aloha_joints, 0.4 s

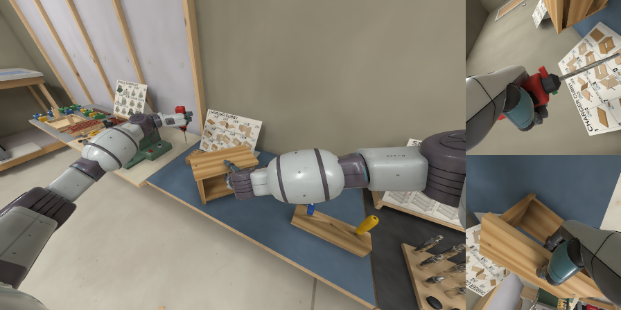R joints 114 15 -115 108 20 -47 -91, 719 228 967, 74 67 1, 2 0 -100, 11, tips 21 40 153, 32 72 154, 6 72 154. L joints 62 55 -23 73 -40 41 21, 917 517 1106, 100 -4 -7, 3 99 -15, 0, tips 13 -56 140, 27 -38 131, 8 -43 97. Torso joints 473. Base. Head 18 37. Camera 203 27 1448, 76 25 -60, 31 -95 0
[1.074, 0.963, -0.400, 1.267, -0.690, 0.714, 0.365, 0.00, 0.013, -0.056, 0.140, 0.027, -0.038, 0.131, 0.008, -0.043, 0.097, 1.987, 0.270, -2.005, 1.886, 0.356, -0.820, -1.596, 0.10, 0.021, 0.040, 0.153, 0.032, 0.072, 0.154, 0.006, 0.072, 0.154, 0.473, 0.000, 0.000, 0.000, 0.318, 0.645]

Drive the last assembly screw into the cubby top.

[1.122, 0.851, -0.407, 1.069, -0.748, 0.593, 0.270, 0.00, 0.017, -0.075, 0.133, 0.027, -0.035, 0.128, 0.009, -0.039, 0.093, 1.986, 0.270, -2.005, 1.885, 0.354, -0.820, -1.596, 0.00, 0.026, 0.077, 0.137, 0.029, 0.045, 0.141, 0.007, 0.060, 0.148, 0.473, 0.000, 0.000, 0.000, 0.317, 0.645]
